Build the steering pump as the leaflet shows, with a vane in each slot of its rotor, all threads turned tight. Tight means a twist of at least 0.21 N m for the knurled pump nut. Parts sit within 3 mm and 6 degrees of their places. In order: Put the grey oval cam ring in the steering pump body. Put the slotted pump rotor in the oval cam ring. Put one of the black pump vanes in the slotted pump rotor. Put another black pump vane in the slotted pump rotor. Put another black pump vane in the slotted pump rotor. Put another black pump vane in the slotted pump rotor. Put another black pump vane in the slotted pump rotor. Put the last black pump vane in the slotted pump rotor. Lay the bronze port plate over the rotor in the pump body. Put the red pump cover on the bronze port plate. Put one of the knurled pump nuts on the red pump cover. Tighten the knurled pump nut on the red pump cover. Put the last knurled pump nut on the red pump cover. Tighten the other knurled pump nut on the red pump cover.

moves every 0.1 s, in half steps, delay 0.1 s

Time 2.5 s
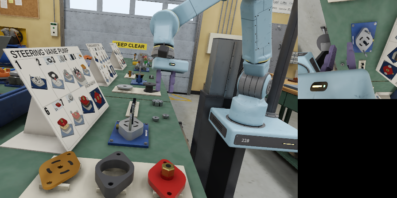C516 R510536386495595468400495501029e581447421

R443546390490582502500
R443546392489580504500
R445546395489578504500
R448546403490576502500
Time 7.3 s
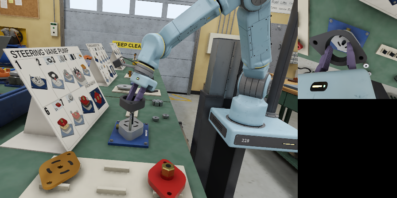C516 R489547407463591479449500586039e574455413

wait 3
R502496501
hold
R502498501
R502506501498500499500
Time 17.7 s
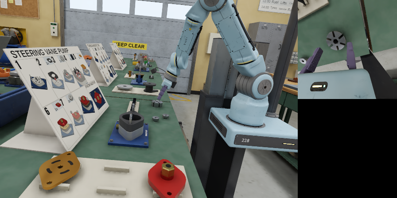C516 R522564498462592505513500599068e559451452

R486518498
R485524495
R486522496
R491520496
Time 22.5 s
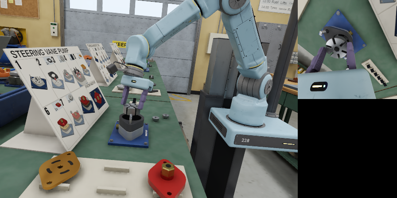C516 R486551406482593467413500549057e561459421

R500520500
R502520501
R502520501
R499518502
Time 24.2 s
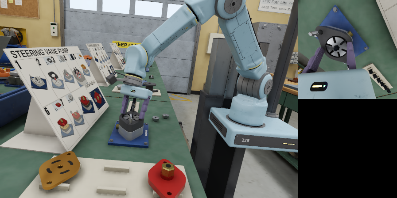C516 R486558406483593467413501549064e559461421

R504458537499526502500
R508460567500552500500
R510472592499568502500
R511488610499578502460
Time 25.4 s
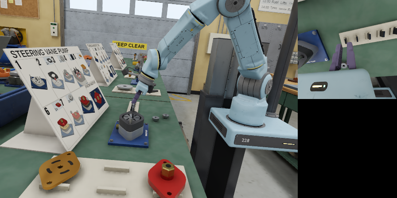C516 R491562449460592500500500600013e561460420

R500500500
hold
R498502499
R495512496e492506503
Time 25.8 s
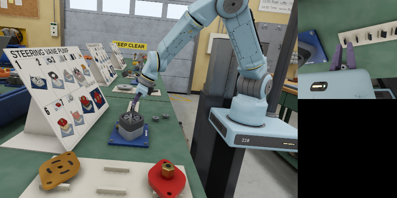C516 R491563449460592499499500600013e561460420

R490522493500498500500e486512503
R490522493e485514500
R493518495
R497510497
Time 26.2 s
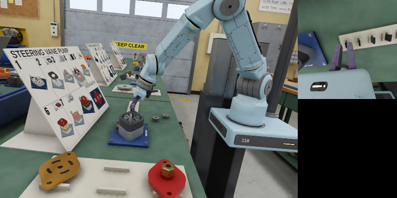C516 R489567448460592499499500600013e558462420

R498504499
hold
R502500501500500500487
hold
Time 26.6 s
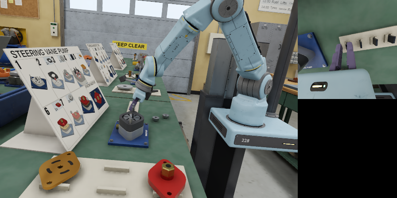C516 R489568448460592499499500600013e557463420

hold
hold
hold
hold
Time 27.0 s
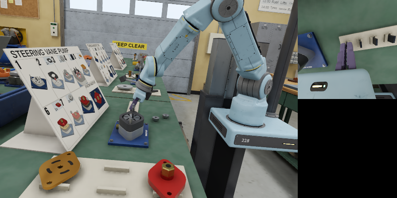C516 R489568448460592499499500600003e557463420

R500480496
R502458486
R508438458
R512426427
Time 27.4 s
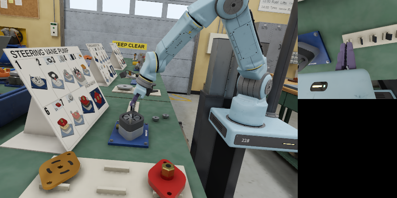C516 R490560444460592499498501600003e564459417

R516422404
R517428396
R520444391
R519462386
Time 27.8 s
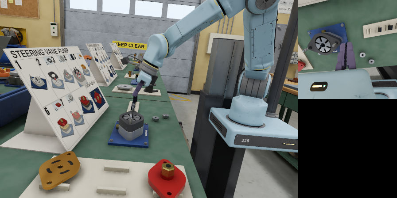C516 R493546425460592499499501600003e577457407

R519500397502502501500
R515534421
R507548455500500500500
R502544486
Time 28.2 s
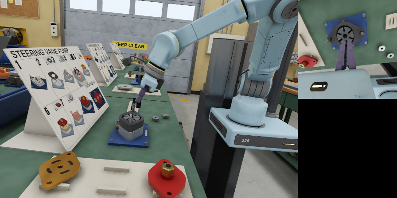C516 R497549404460592500500500600003e588464392

R500526500
hold
hold
hold
R502500501
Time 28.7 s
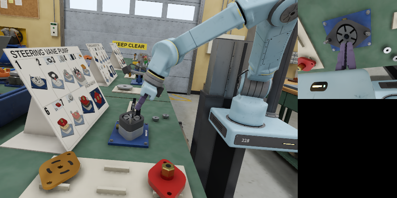C516 R497552404460592500500500600003e586465392

R502504501
R500508500500502500500
R500510500
R500510500
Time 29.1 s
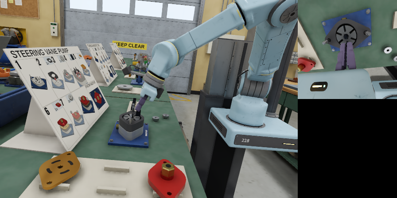C516 R497553404460592500500500600003e586466392

R500510500
R500510500
R502512501
R500512500
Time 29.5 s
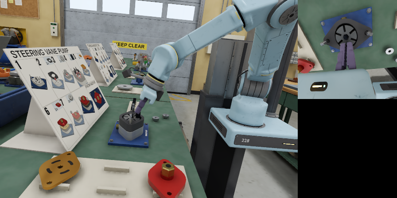C516 R497555404460592500500500600003e585466391

R497512501
R497510501
R499510502
R500510500500500500510
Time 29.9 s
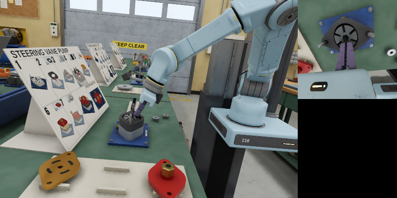C516 R497558404460592500500500600003e584468391

R500506500500500500507
hold
hold
hold
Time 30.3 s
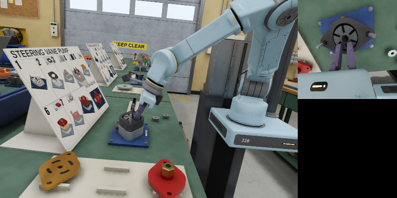C516 R497559404460592500500500600013e583468391

hold
R499498502
R498492504
R498476504
R500462509
R496462544
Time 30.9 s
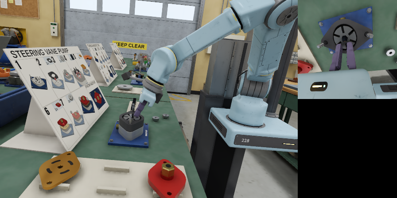C516 R497555405460592500500500600013e585466392

R489470585
R483490613500498500500
R485508620e442466582
R485524624
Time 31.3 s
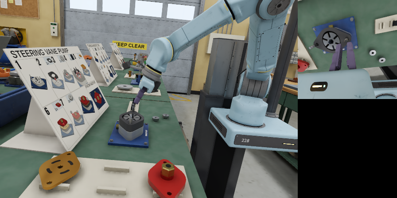C516 R494551424460592500499500600013e576458406

R486534621
R489540615
R490542603
R493538571500498500500
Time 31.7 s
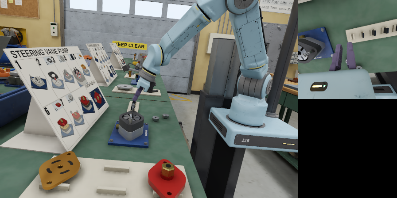C516 R491558450460592500499500600013e562457423

R496532540
R500516515
hold
R500500500
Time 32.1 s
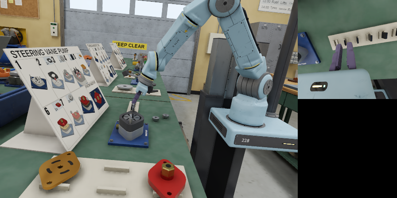C516 R491564458460592499498500600013e557459427

hold
R498502499
R495510496
R492518494
R492520494
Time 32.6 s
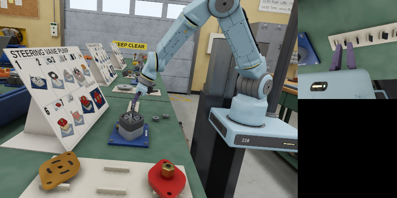C516 R490565457460592499498500600013e556461426

R495516496
R497510497
hold
hold
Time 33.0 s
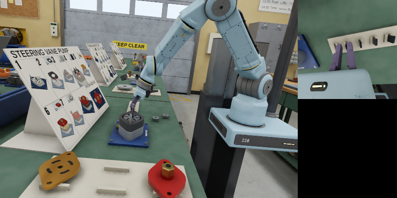C516 R489568456460592499498500600013e554462426

R500498500500500500487
hold
R500500500
hold
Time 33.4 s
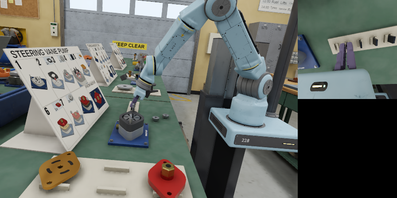C516 R489568456460592499498500600004e554462426

hold
hold
R500482496
R499464487
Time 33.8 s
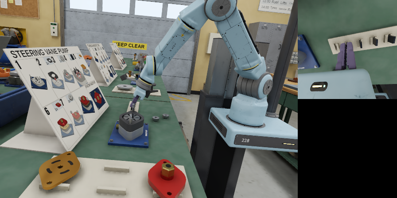C516 R489567456460592499498500600003e555462425

R498454455
R495454421
R495460397
R493464386500502500500
